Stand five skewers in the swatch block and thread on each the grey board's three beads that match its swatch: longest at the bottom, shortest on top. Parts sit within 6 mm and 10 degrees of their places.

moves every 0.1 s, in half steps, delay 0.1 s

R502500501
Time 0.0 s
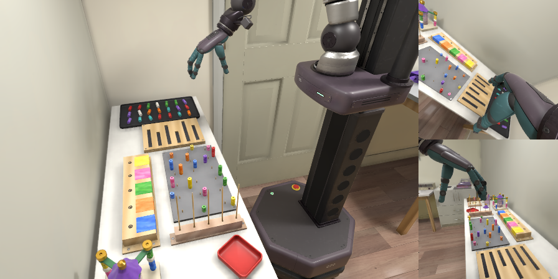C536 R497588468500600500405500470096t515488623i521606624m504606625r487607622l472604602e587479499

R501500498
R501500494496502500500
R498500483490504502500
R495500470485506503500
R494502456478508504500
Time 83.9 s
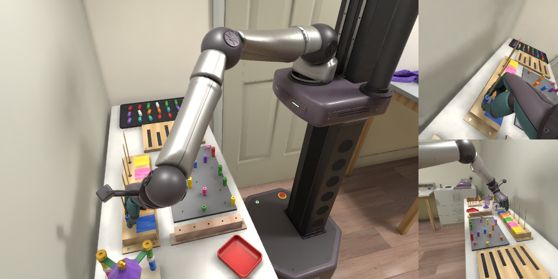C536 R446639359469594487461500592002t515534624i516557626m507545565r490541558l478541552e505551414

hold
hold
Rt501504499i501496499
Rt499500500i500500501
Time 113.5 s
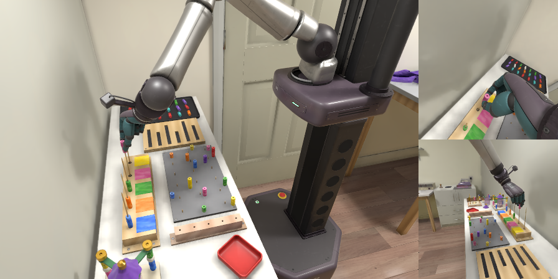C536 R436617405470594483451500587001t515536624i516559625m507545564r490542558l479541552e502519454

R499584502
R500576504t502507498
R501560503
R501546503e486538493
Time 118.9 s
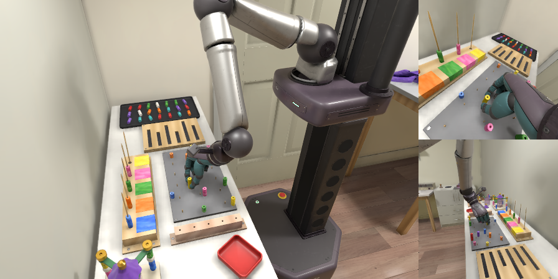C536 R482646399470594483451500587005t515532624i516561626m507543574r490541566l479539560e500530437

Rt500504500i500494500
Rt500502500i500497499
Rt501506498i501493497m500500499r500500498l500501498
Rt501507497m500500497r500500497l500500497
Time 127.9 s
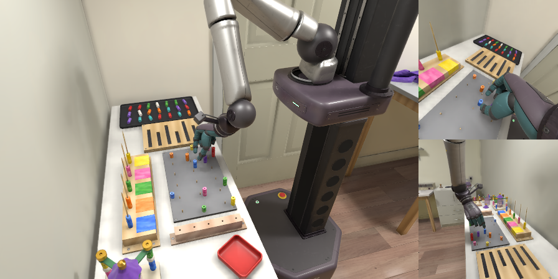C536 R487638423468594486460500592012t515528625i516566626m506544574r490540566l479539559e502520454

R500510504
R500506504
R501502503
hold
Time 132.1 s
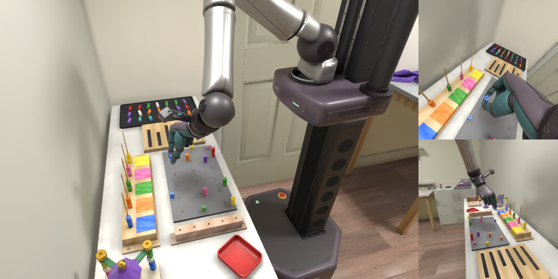C536 R470619395469594487461500592001t515536624i516558626m506544565r490541557l478541552e505516446

R447456404
R449456405
R448456407
R449456408
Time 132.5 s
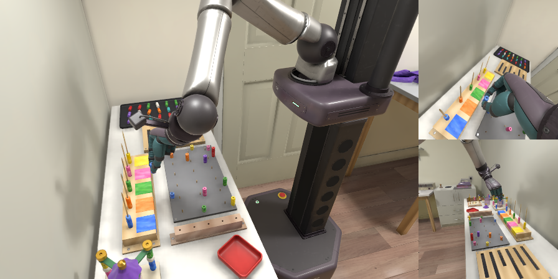C536 R460611377469594487461500592001t515536624i516558626m506544565r490541557l478541552e505520436

R455462418
R462468430
R472476451
R481482467
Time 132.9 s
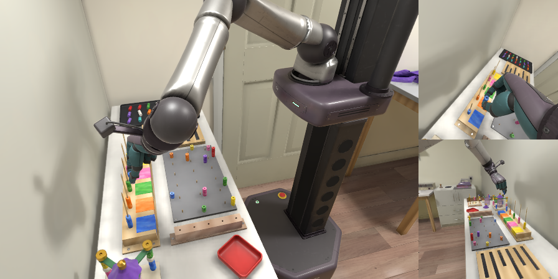C536 R452605363469594487461500592001t515536624i516558626m506544565r490541557l478541552e507526424

R490494485
R495504497
R498510504
R500508504
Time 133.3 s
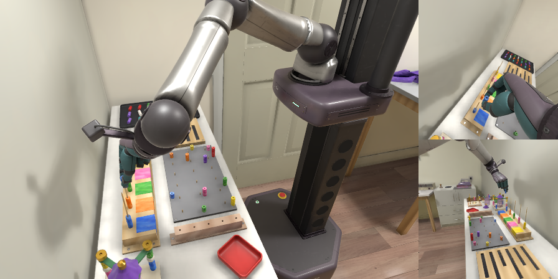C536 R450605359469594487461500592001t515536624i516558626m506544565r490541557l478541552e508529420

hold
hold
hold
R492500498
R485504494
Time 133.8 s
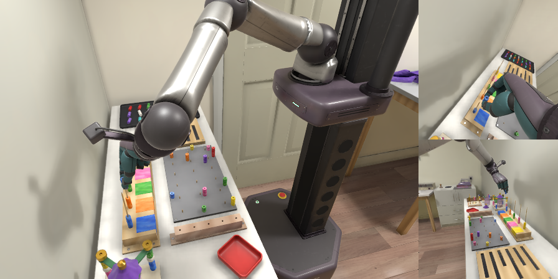C536 R449606360468594487461500592001t515536624i516558626m506544565r490541557l478541552e507530420

R486506493t501508498i502491497r500501500
R493508496
R498508499
R499510502
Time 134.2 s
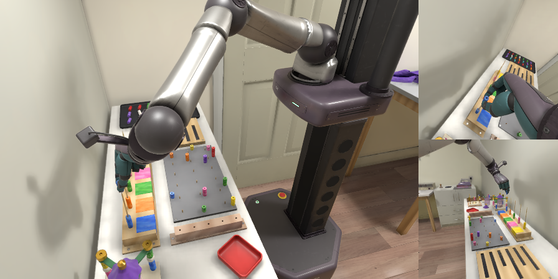C536 R447607358468594487461500592001t515535625i516558626m506544565r490542557l478541552e507532419

R501512503
R501516503
R501524503
R501532503
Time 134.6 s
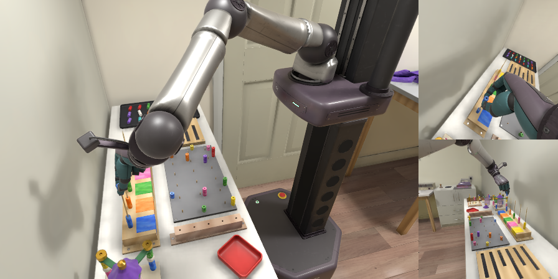C536 R447609358468594487461500592001t515535625i517558626m506544565r490542558l478541552e507534418

R501544503
R501552503
R500562504
R498562504
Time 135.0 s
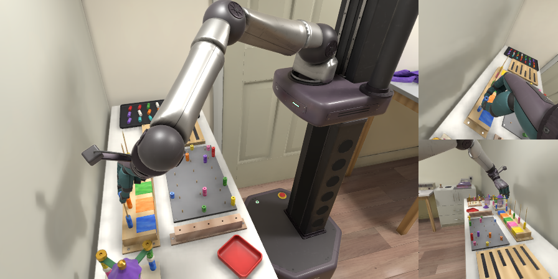C536 R447617358468594487461500592001t515535625i517558626m506544565r490542558l478541552e506538417

R498556504
R499544502
R503530504
R503516504
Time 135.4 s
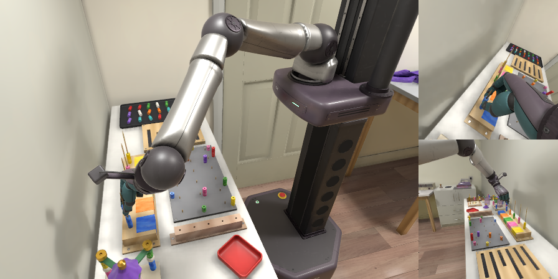C536 R446627358468594487461500592001t515535625i517558626m506544565r490542558l478541552e505544415

hold
R501502503
hold
Rt502509498
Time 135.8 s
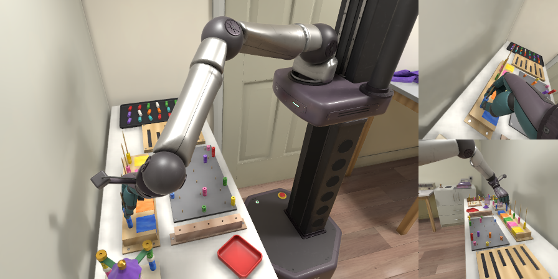C536 R446630358468594487461500592001t515535625i517558626m506544565r490542558l478541552e505545415

hold
Rt502506498i500494498
Rt500502499i500498499
Rt499499500i500501500
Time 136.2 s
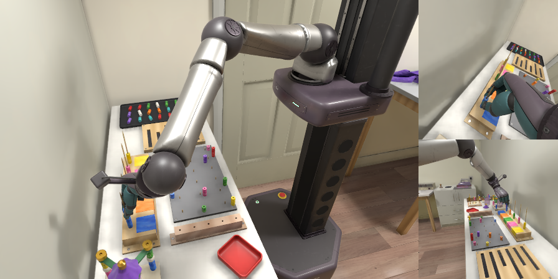C536 R446630358468594487461500592001t516535625i516558626m506544565r490542558l478541552e505545415

Rt499497500i500503500
Rt500495500i500505500
Rt500493500i499507500m500499503r500498503l500500502
Rt500496500i499505500m500498504r500497504l500499503
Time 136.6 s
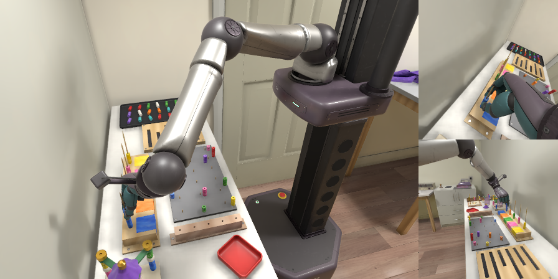C536 R446630358468594487461500592006t515532625i516561626m506544565r490542558l478541552e505545415

Rm500500507r500499506
Rr500500505l501497504
Rl501498503
R504496502t500501500m500500502r500500502l501499503
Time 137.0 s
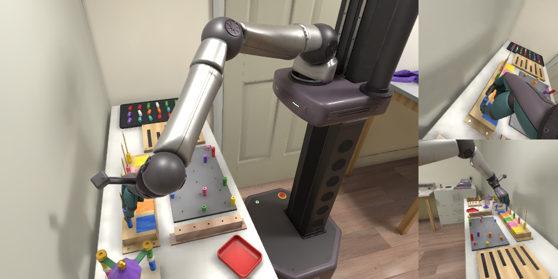C536 R446630358468594487461500592012t515528625i515566626m506543572r490540564l478539556e505545415

R511494506m500500502
R519494510r500500501
R531494523l500501501
R543494539
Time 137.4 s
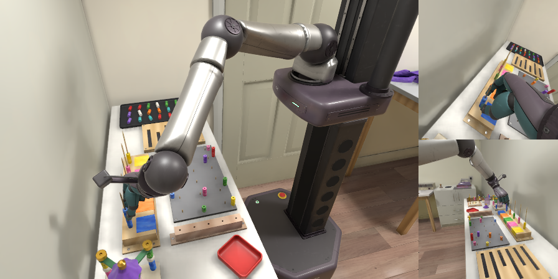C536 R448629359468594487461500592011t515528625i515566626m507543574r490540566l479538558e505544416

R549498562500502500500e484462551
R551504584500506500500
R549510600500510500500
R547512608500512500500
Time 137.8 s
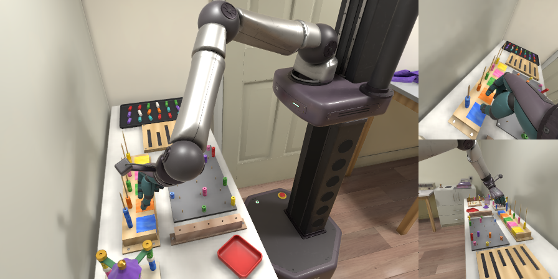C536 R456630368468594487462500593011t515528625i515566626m507543574r490540566l479539559e503537424

R547514613501514498500
R546514615501514498500
R546512615501514498500
R546514615500514500500
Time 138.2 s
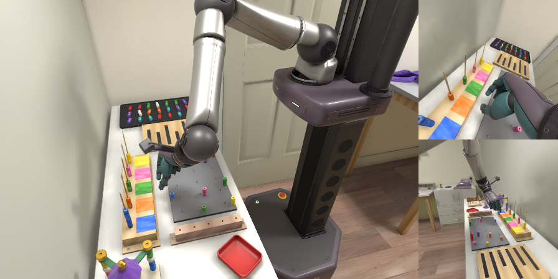C536 R464632388467594490470500595011t515528625i515566626m507543574r490540566l479539559e501530436

R546514613500514500500
R546514613500514500500
R545514612501514498500e499482561
R544512609501514498500e500486559
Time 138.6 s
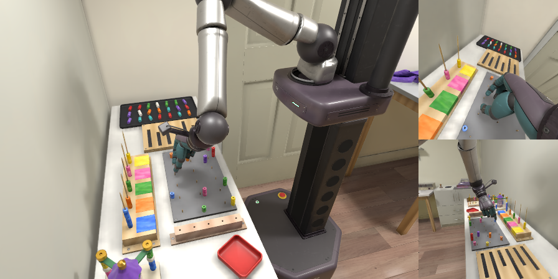C536 R472635408466594492478500597011t515528625i515566626m507543574r490540566l479539559e501525446

R538512595501514498500
R533510579500514500500
R525506556500512500500
R518504539500510500500
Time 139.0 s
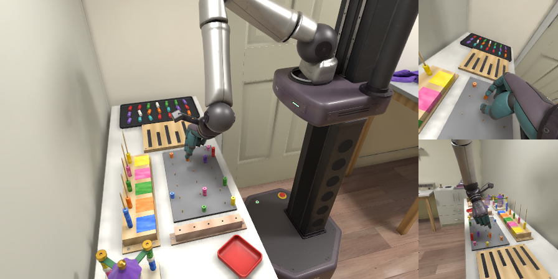C536 R479637425466594495486500599011t515529625i515566626m507543574r490540566l479539559e501522456

R510508524
R504512514
R502512508
R502508505
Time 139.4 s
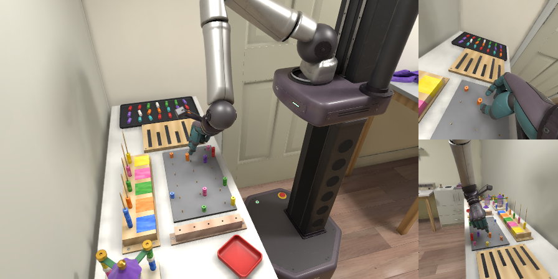C536 R481639431466594497491500600011t515529625i515566626m507543574r490540566l479539559e501522458

hold
hold
hold
R495506502
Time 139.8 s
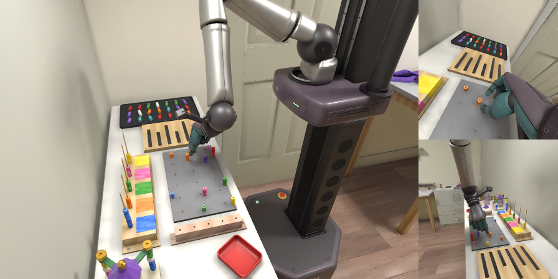C536 R481640431466594497491500600011t515529625i515566626m507543574r490540566l479539559e500523458

R490512502
R487520500
R487526500
R491528500
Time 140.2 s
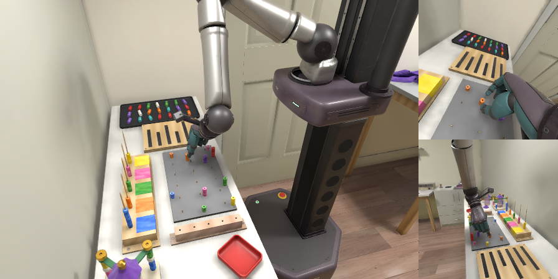C536 R479643431466594497491500600011t515529625i515566626m507543574r490540566l479539559e499525458

R493526501
R497518501
R499512502
hold
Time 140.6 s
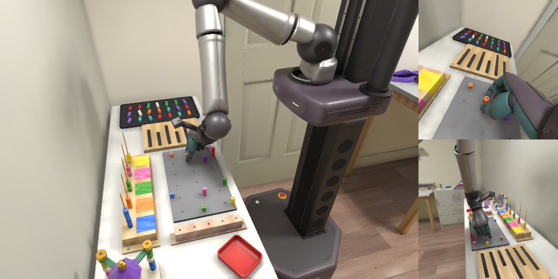C536 R477647431466594497491500600011t515529625i515566626m507543574r490540566l479539559e498529456

hold
hold
R502498501t500506500i500494500
hold
Rt500506500i500494500
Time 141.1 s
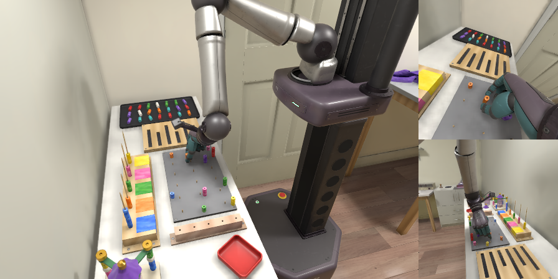C536 R477648431466594497491500600007t515531625i515563626m507543574r490540566l479539559e498529456

Rt500506500i501494500
Rt500506500i501494500
Rt500504498i501495498
Rt501508496i501492496m500500497r500500497l500500498
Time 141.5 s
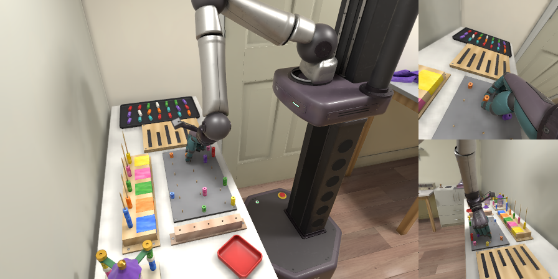C536 R477647431466594497491500600001t515535626i516559627m507544574r490540566l479539559e498529456

hold
R502498501t501510497i501492498m500500497r500500497l501500497
R502492501m500500497r500500497
R502482501i501491498m500500497r500500497l501501498
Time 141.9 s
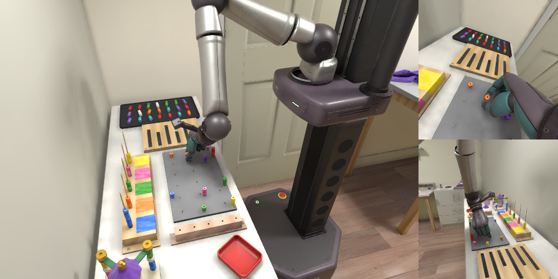C536 R478647431466594497491500600000t515536624i516559626m507544571r490540563l479539556e498529456

R501466503t500508498m500500497r500500497l500500498
R500450500
R496432491m500500497r500501498l500501498e521454516
R487420477e525452513
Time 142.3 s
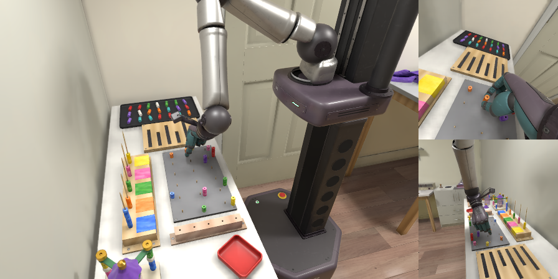C536 R477641431466594497491500600001t515535625i516558626m507544568r490540560l479540554e499525457

R472422451500498500500
R458430426500494500500m500501498r500501499l500501499
R449440408500490500500
R446446401500486500500
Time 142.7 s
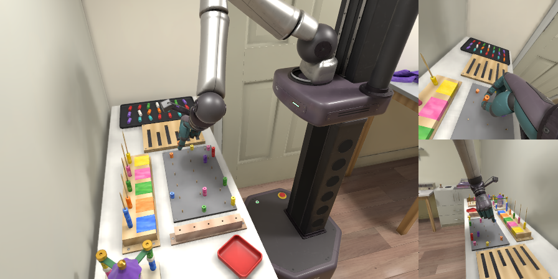C536 R472628421466594496488500599001t515535625i516558626m507545565r490541558l479541552e503518457

R446448401500484500500
R446448401500484500500
R444448400499484502500
R443450402499484502500
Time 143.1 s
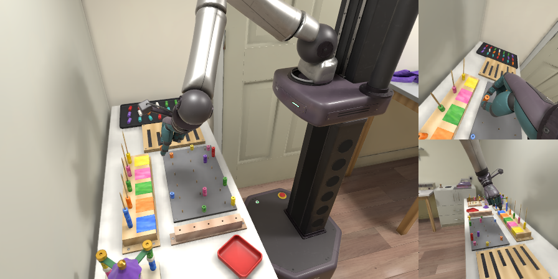C536 R462618403467594493479500598001t515535625i516558626m507545564r490542558l478542552e504518449

R445450403499484502500
R446452406500484500500
R452456416499484502500
R459462428499484502500
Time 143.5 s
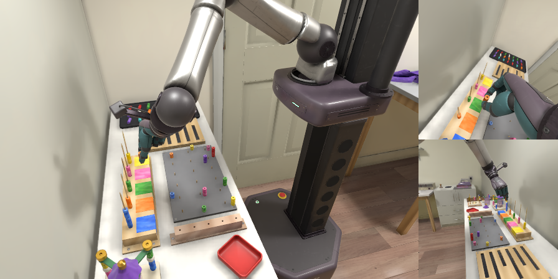C536 R452610385468594490470500595001t515535625i516558626m507545564r490542558l478542552e504521439

R471470448499486502500
R480478465499488502500
R489494483
R495504497
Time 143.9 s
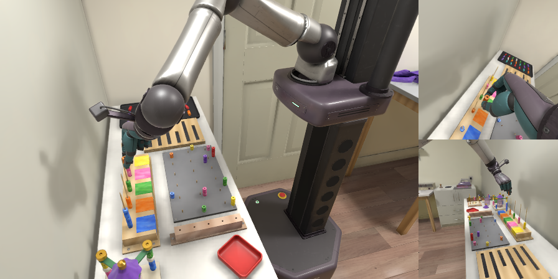C536 R446605375468594488462499593001t515535625i516558626m507545564r490542558l478542552e505523433

R497510505
R501508507
hold
hold
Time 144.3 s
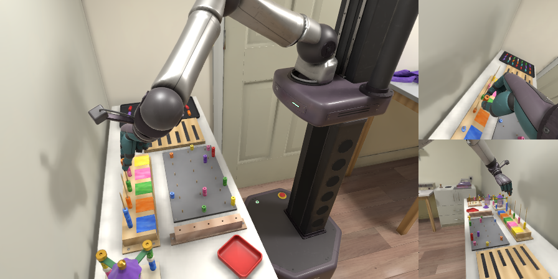C536 R446607375468594487461500592001t515535625i516558626m507545564r490542558l478542552e504524433

hold
R490502497
R481504492
R481508492
R488508496
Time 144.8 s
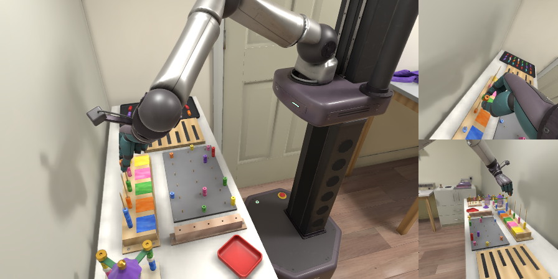C536 R444607374468594487461500592001t515535625i516558626m507545564r490542558l478542552e504526432

R497508501
R501510503
R501512503
R502516501
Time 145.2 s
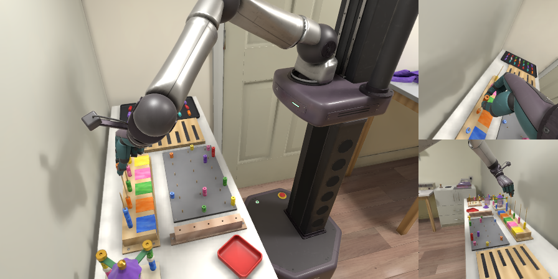C536 R442609374468594487461500592001t515535625i516558626m507545564r490542558l478542552e504527431

R502522501
R503532504
R501544503
R501554503
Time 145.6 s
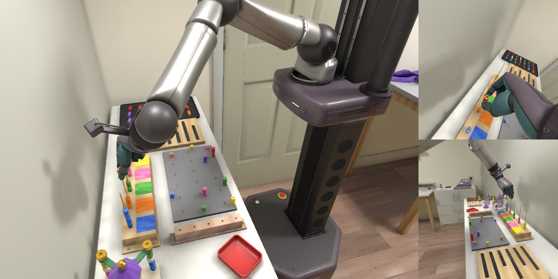C536 R442613374468594487461500592001t515535625i516558626m507545564r490542558l478542552e503530430

R501562503
R500564504
R500556504
R501544503
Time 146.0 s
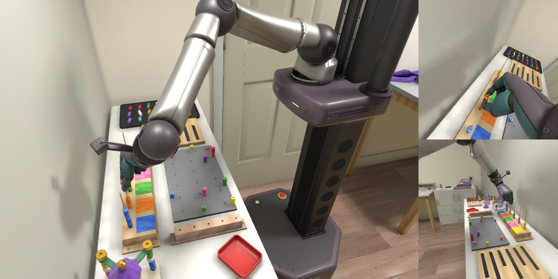C536 R442624374468594487461500592001t515535625i516558626m507545564r490542558l478542552e501536428

R503528504
R502516501
R501508503t502509498r499501499
hold
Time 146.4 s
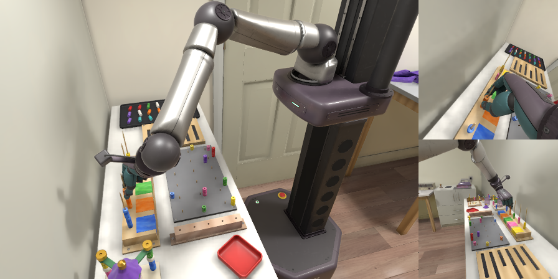C536 R442631374468594487461500592001t515535625i516558626m507545564r490542558l478542552e501539427

hold
R503498504
hold
Rt500506498i501493498
